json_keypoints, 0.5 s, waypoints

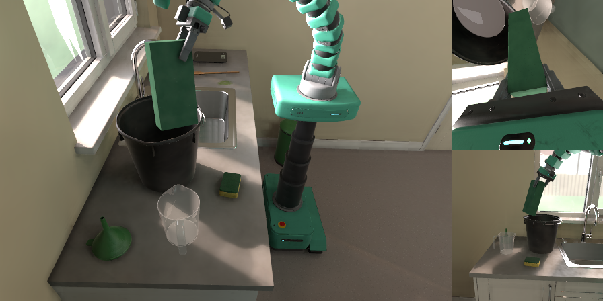R 490 -555 486, 46 -39 -80, 85 46 27, 56. Camera 1251 -433 799, -76 1 -65, -1 100 3
{"arm": {"points": [434.2, -508.3, 581.8, 457.5, -572.0, 475.8, 521.8, -537.2, 496.2]}}

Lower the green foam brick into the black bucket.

{"arm": {"points": [415.1, -582.4, 555.2, 417.2, -646.6, 447.2, 478.8, -605.0, 449.3]}}
